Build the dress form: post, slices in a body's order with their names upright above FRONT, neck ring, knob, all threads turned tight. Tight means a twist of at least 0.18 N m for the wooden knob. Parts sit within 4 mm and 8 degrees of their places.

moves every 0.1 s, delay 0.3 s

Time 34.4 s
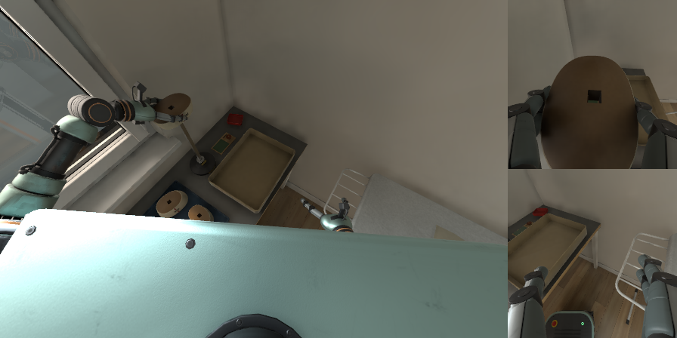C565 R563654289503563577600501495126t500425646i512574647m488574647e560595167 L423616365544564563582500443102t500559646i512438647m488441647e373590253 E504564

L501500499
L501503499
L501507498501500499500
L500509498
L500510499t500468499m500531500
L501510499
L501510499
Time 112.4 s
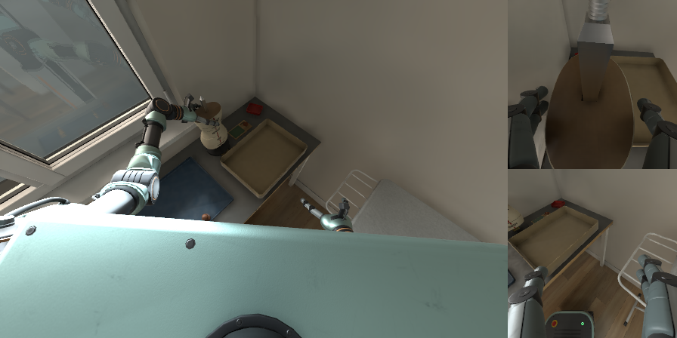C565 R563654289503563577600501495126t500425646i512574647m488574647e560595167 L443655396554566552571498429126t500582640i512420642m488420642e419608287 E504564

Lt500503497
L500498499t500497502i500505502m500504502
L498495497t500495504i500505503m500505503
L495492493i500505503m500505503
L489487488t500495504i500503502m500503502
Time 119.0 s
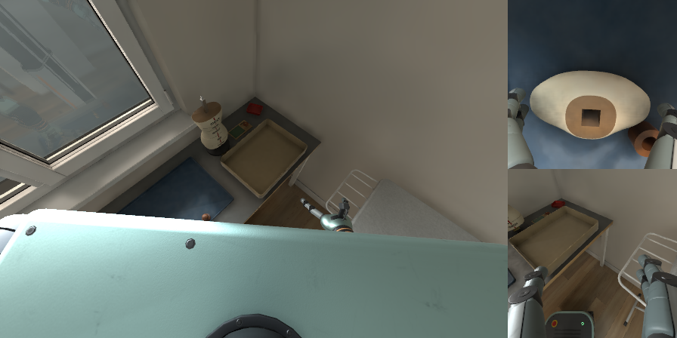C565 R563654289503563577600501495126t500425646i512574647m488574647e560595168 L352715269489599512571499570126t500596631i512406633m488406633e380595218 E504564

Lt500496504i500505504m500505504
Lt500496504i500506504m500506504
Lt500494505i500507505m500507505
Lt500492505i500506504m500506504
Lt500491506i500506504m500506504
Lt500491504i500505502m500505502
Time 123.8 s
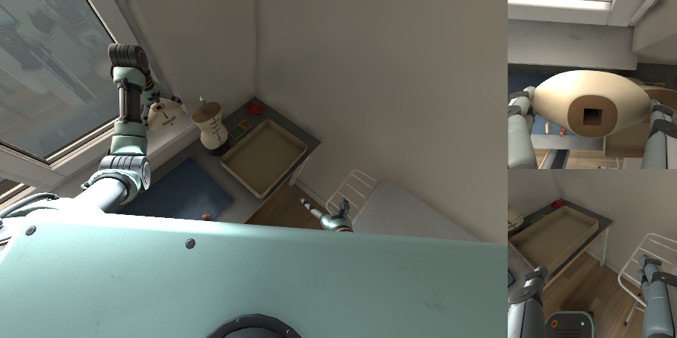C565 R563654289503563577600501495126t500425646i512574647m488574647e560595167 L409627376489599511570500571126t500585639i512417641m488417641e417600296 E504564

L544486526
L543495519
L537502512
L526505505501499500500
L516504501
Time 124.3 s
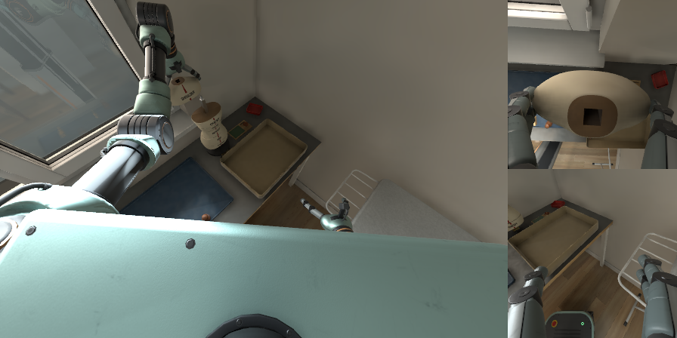C565 R563654288503563577600501495126t500425646i512574647m488574647e560595166 L430615394489599511570500571126t500585639i512417641m488417641e436581312 E504564

L507503498
L503501498t500469510i500530509
hold
L500499499
hold
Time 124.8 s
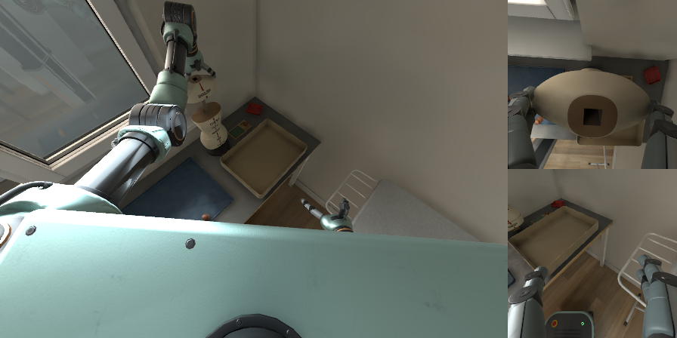C565 R563654288503563577600501495126t500425646i512574647m488574647e560595167 L442617398489599511569500572126t500585639i512417641m488417641e444577314 E504564

hold
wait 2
L499498497
hold
L499499497
hold
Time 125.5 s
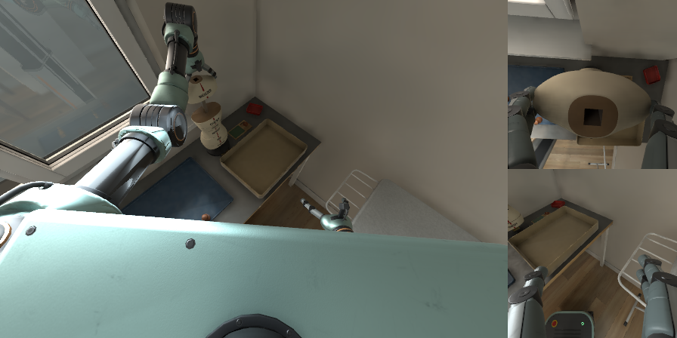C565 R563654288503563577600501495126t500425646i512574647m488574647e560595167 L443617398489599512569499572126t500586639i512417641m488418641e444578314 E504564

Li500529509m500524508
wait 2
L500500499
L499503498
L499507498
L499509498
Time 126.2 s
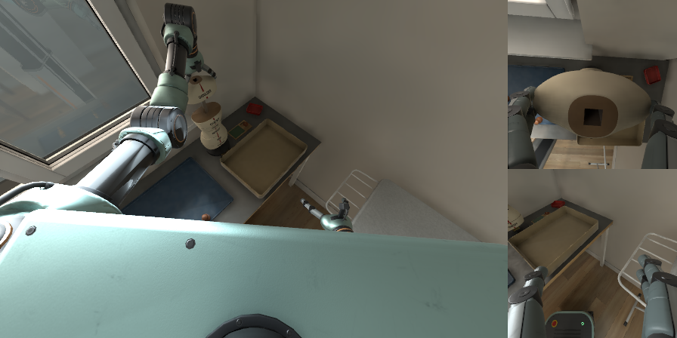C565 R563654288503563577600501495126t500425646i512574647m488574647e560595167 L442617398489599512569499572126t500586639i512417641m488418641e444578314 E504564

L500510499
L500510498
L500510498
L500508499500501500500
L500507499
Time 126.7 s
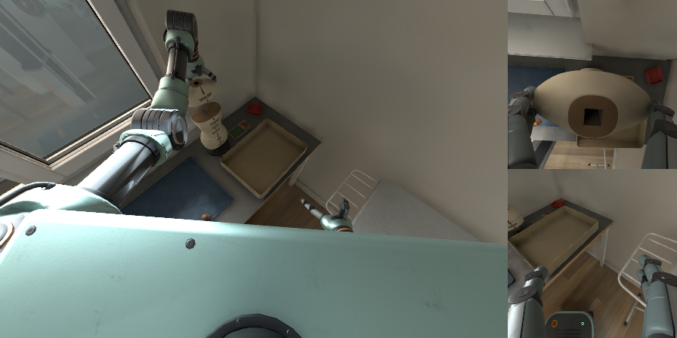C565 R563654288503563577600501495126t500425646i512574647m488574647e560595167 L442621398489599512569499572126t500586639i512417641m488418641e444580313 E504564

L500507499
L500507498
L500506498
L500504498
hold
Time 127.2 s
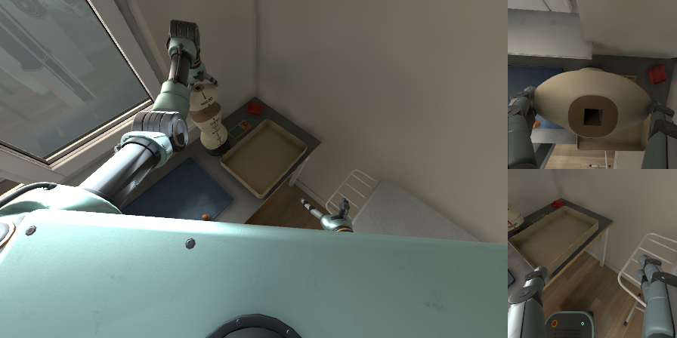C565 R563654288503563577600501495126t500425646i512574647m488574647e560595167 L442627398489599511570500571126t500586639i512417641m488418641e443581312 E504564

L500500499
Li500530510m500523508
hold
hold
L500502498
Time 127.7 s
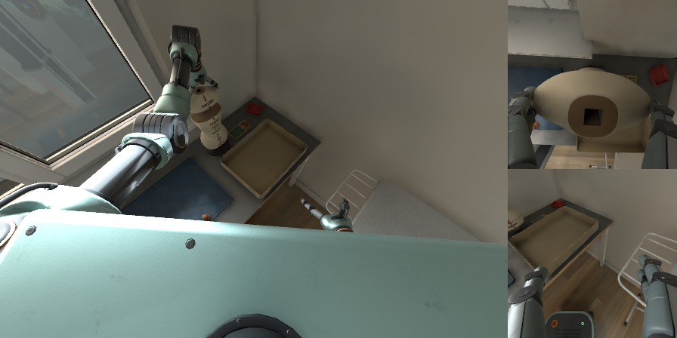C565 R563654288503563577600501495126t500425646i512574647m488574647e560595167 L442629398489599511570500571126t500586639i512417641m488418641e443582312 E504564

L500508498
L500516498
L500522499
L500524499
L500521499
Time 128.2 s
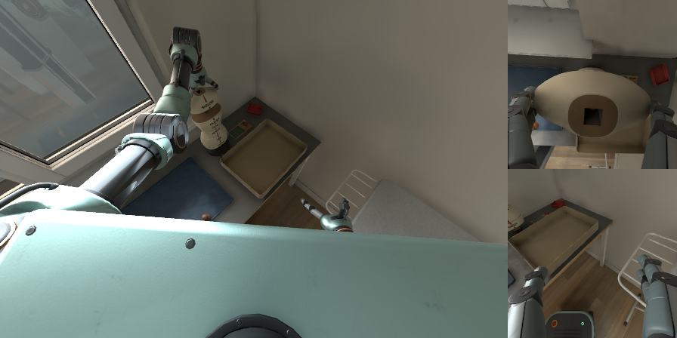C565 R563654288503563577600501495126t500425646i512574647m488574647e560595167 L442631398489599511570499571126t500586639i512417641m488418641e443582312 E504564

L500516498
L500510498
L500505498
L500502499
hold
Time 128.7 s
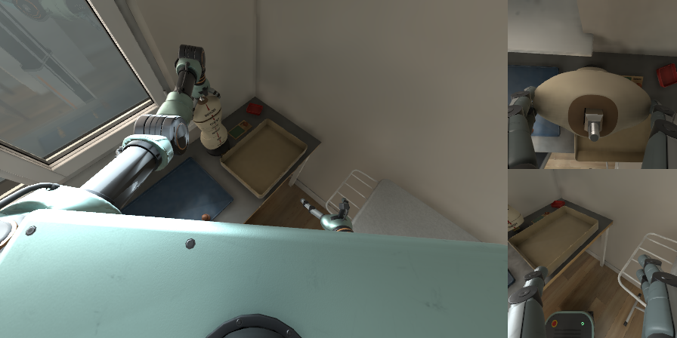C565 R563654288503563577600501495126t500425646i512574647m488574647e560595166 L442643398489599511570500571126t500586639i512417641m488418641e444583311 E504564

hold
hold
Lt500484507i500515506m500511505
L500501499500499500500t500501500i500500501m500500501
Lt500501499i500499499m500499499
Lt500502498i500498498m500498498
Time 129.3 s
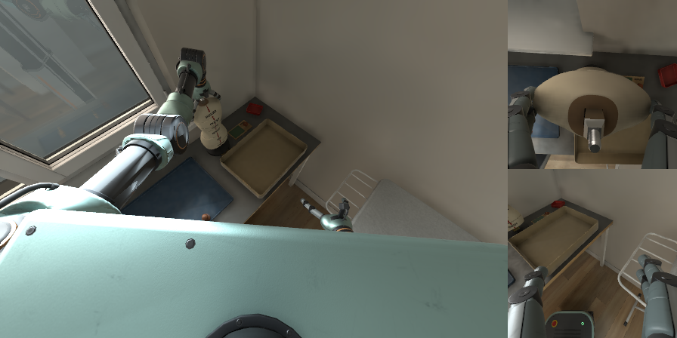C565 R563654289503563577600501495126t500425646i512574647m488574647e560595167 L442645398489599511570500571126t500586639i512417641m488418641e443583312 E504564

Lt500502498i500497497m500497497
L499498498t500507494i500492494m500492494
L499494498t500509493i500490493m500489493
L500488498t500506495i500493495m500493495
L500480498500501500500t500502499i500497498
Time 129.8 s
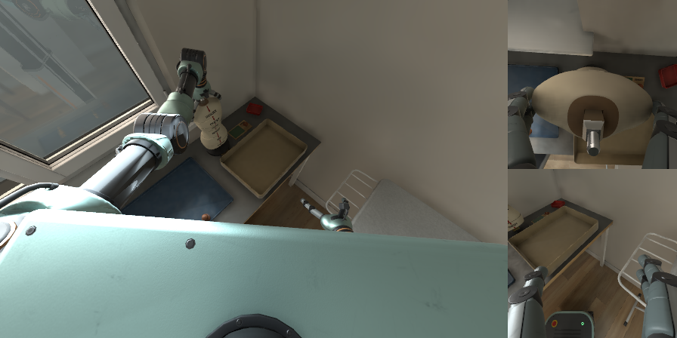C565 R563654289503563577600501495126t500425646i512574647m488574647e560595167 L442645398489599511569500572126t500589636i512414639m488415639e444582312 E504564

L499474496
L495473490502502499500m500498499
L492476481503503498500t500499500m500498499
L488485471504504498500
L485494465504506498500
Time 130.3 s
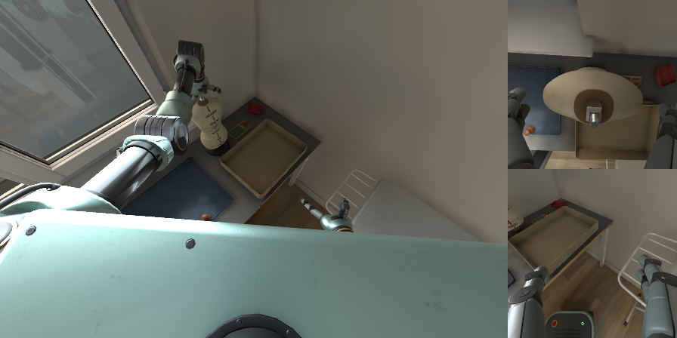C565 R563654288503563577600501495126t500425646i512574647m488574647e560595167 L442638397489599511570500571126t500597631i512406634m488407634e443584311 E504564

L486498469503505498500
L493499483
hold
L501500500500500500500
hold
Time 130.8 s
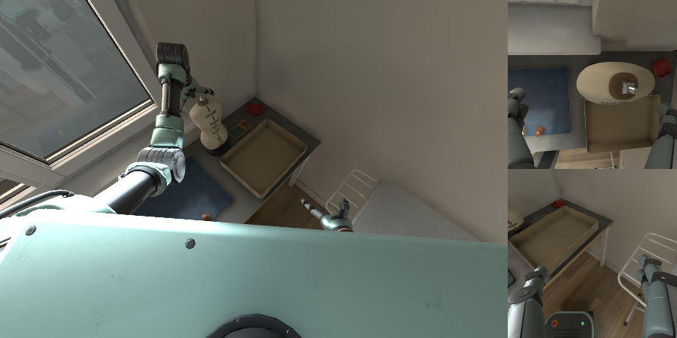C565 R563654289503563577600501495126t500425646i512574647m488574647e560595167 L436631384493598519575492565126t500595631i512406634m488405633e437602299 E504564

hold
L489506477502503499500t500494506i500508506m500508506
L478514456504506498500t500490509i500512509m500512509
L472520445505507499500t500488509
L473522447504506499500t500484509i500513508m500512507
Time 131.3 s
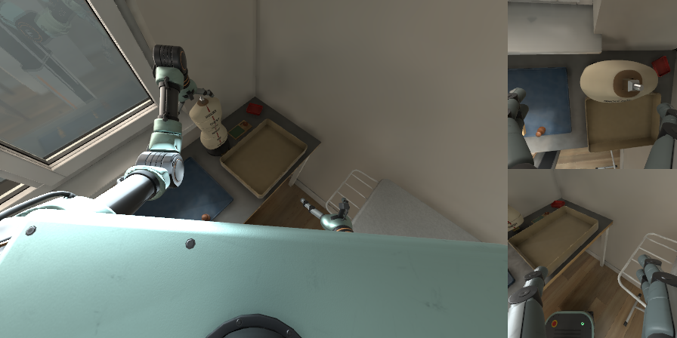C565 R563654289503563577600501495126t500425646i512574647m488574647e560595167 L436631383494598519575492565126t500596631i512406634m488405633e436602297 E504564

L474525450503505500500t500485507i500515506m500515506
L475527453502504500500t500489504i500515504m500514504
L476529453502504500500t500494502i500511502m500510503
L476528453502504501500t500497500i500513500m500512501
L475529452502504502500t500497500i500512500m500513500
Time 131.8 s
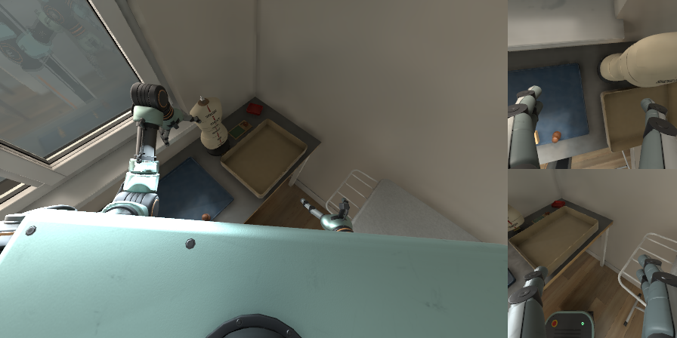C565 R563654289503563577600501495126t500425646i512574647m488574647e561595167 L424642359498596527582486556126t500577644i512423645m488422644e416617271 E504564

L475530452502503502500t500494500i500511500m500511500
L475531453501503502500t500489500i500512500m500511500
L476531453501503502500t500489500i500512500m500512500
L477531455501502502500t500491500i500511500m500512500
L477532454501502503500t500491500i500505500m500510500
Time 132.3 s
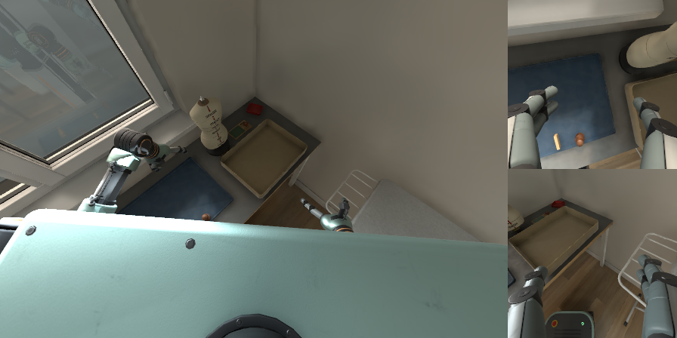C565 R563654289503563577600501495126t500425646i512574647m488574647e561595167 L410658334497595531586486550108t500568646i512444647m488442647e389608241 E504564

L477531455502502503500t500491500i500505500m500505500
L477531454502502504500t500490500i500503500m500503500
L477531454501502504500t500490500
L478531454501501504500t500498500i500504500m500504500
L478531454501501505500t500490499i500512499m500512499
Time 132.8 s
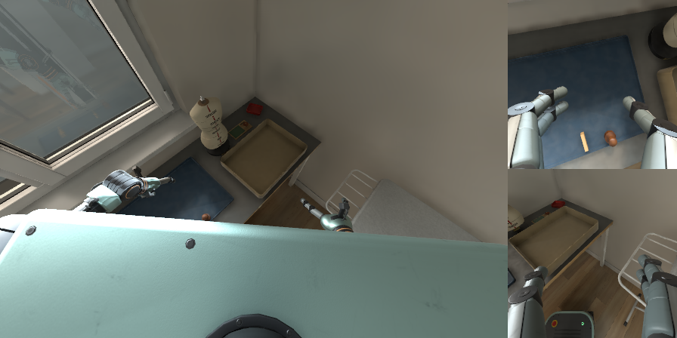C565 R563654289503563577600501495126t500425646i512574647m488574647e561595167 L397675310494594534588489545078t500552646i512457647m488457647e372587224 E504564

L479531453501501506500t500498500i500499500m500501500
L482526459501500505500t500498500i500496500m500497500
L485522465500500504500i500494500
L490516475500500504500
L494510485
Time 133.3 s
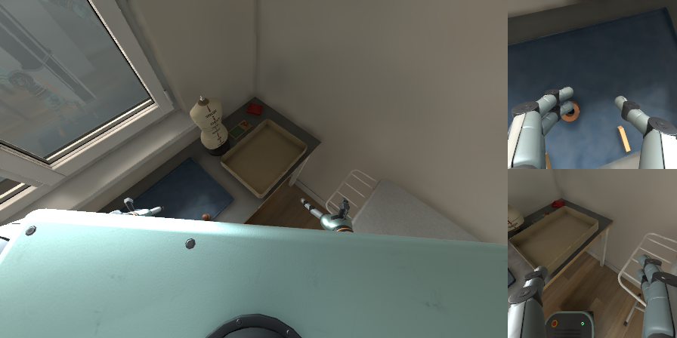C565 R563654289503563577600501495126t500425646i512574647m488574647e561595168 L385692286488592536590495543059t500541646i512465646m488465646e374582211 E504564

L497505493500500501500
L499502497
hold
hold
hold
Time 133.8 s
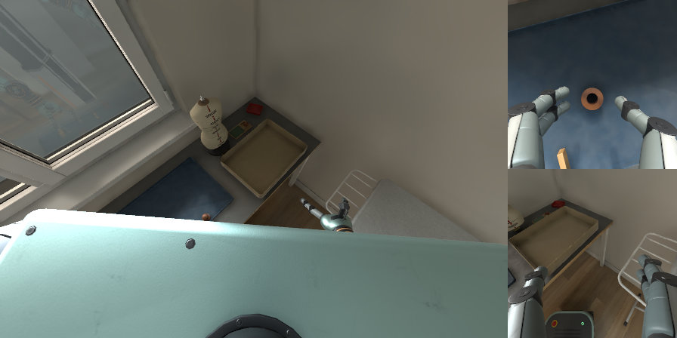C565 R563654289503563577600501495126t500425646i512574647m488574647e560595168 L379700274483591537590500543065t500542646i512459646m488460647e379584204 E504564

hold
hold
L501499502
L501499503
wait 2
L501504500
L501509500
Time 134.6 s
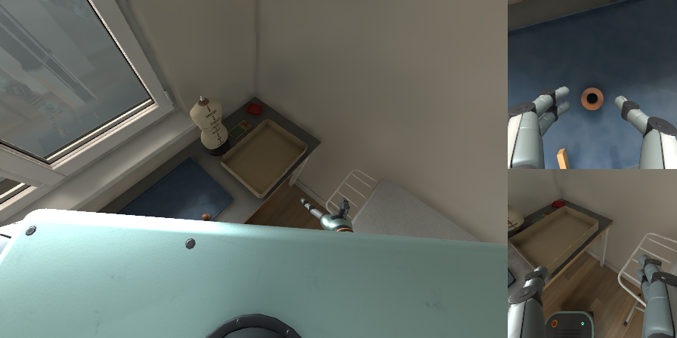C565 R563654289503563577600501495126t500425646i512574647m488574647e560595168 L379700274483591537590500543065t500542646i512459646m488460647e380585204 E504564

L501516500
L501520500
L501522500500500501500
L501520500
L501516500
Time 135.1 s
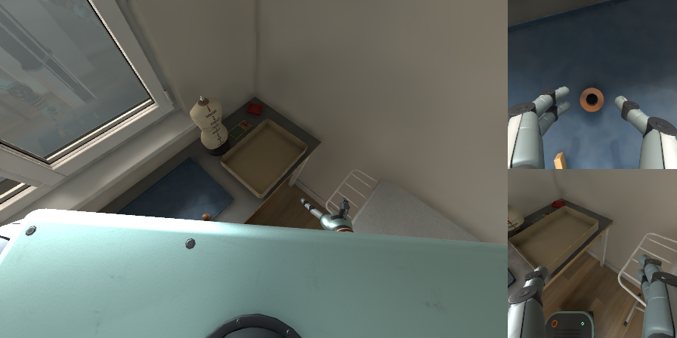C565 R563654289503563577600501495126t500425646i512574647m488574647e560595168 L379704274483591537590500543065t500542646i512459646m488460647e383589203 E504564

L501512500
L501508500
L500505500
L500502500
hold
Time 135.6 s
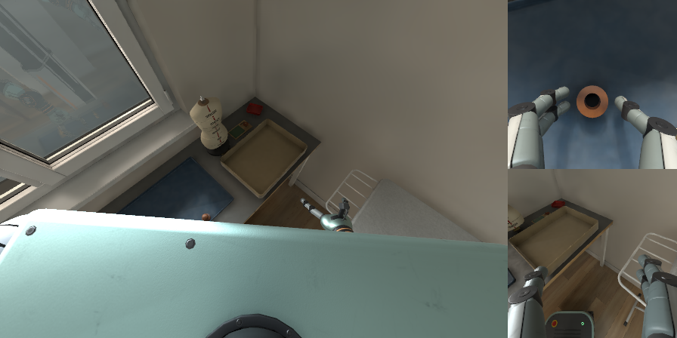C565 R563654289503563577600501495126t500425646i512574647m488574647e560595168 L379714274482591537590500543065t500542646i512459646m488460647e392598203 E504564

hold
Lt500495500i500505500m500505500
hold
Lt500495500i500505500m500505500
Lt500495500i500505500m500505500
Lt500495500i500505500m500505500
Lt500495500i500505500m500505500
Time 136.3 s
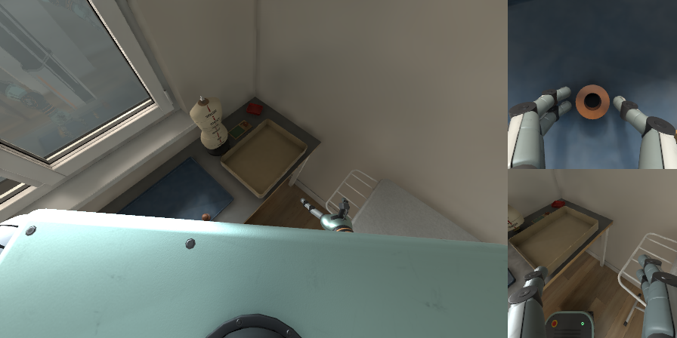C565 R563654289503563577600501495126t500425646i512574647m488574647e560595168 L379715274482591537590500543059t500539646i512462647m488463647e393600203 E504564

Lt500494500i500505500m500505500
Lt500494500i500505500m500505500
Lt500494500i500505500m500505500
Lt500499500i500505500m500501500
Lt500493498i500504499m500505499
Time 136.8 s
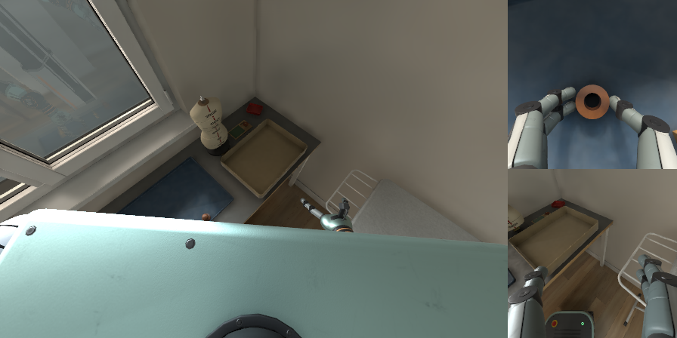C565 R563654289503563577600501495126t500425646i512574647m488574647e560595168 L379715274482591537590500543045t500531646i512469647m488469647e393599203 E504564

Lt500481493i500512496m500514496
Lt500470488i500521493m500522493
Lt500469486i500523492m500525491
L501497501i500524493
L501493501t500470487i500524492
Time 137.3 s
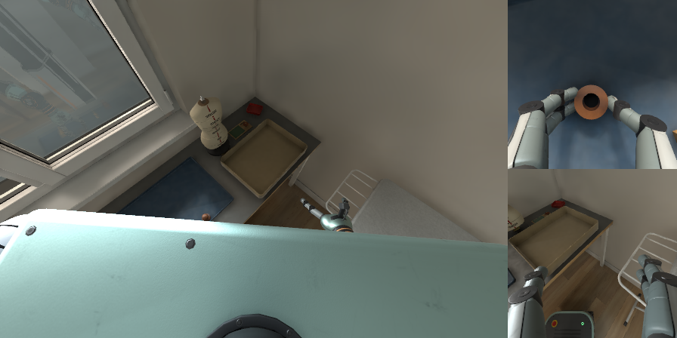C565 R563654289503563577600501495126t500425646i512574647m488574647e560595168 L379715274482591537590500543038t500527645i512472646m488471647e393599203 E504564

L500484500m500526492
L500474500
L500470500
L500475500
L501483501
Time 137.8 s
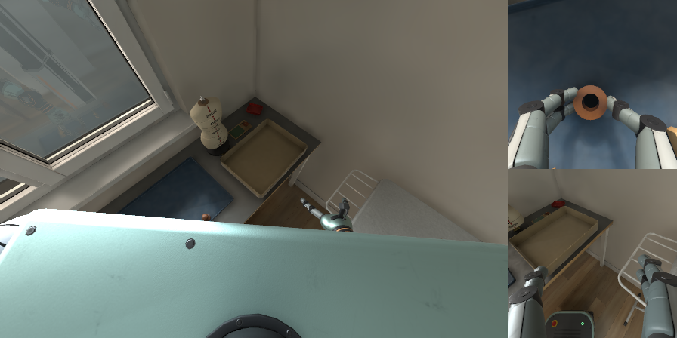C565 R563654289503563577600501495126t500425646i512574647m488574647e560595168 L379710274482591537590500543037t500526645i512472646m488471646e390597203 E504564

L501491501
hold
hold
hold
hold
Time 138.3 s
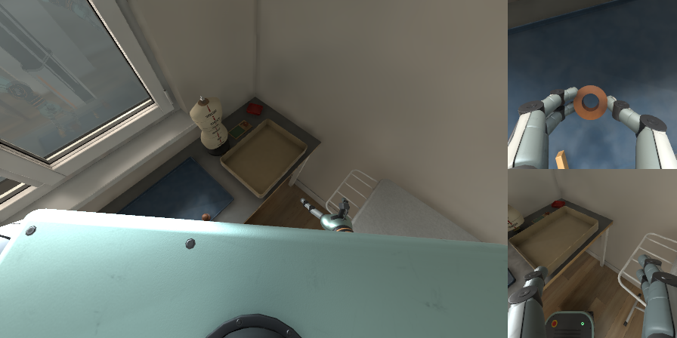C565 R563654289503563577600501495126t500425646i512574647m488574647e560595168 L379701274482591537590500543037t500526645i512472646m488471646e381587203 E504564

L504496505500501500500
L508491511
L513483519500502500500
L518477526500502500500
L523470535500503500500
L525466540500503500500
L524464542500503500500
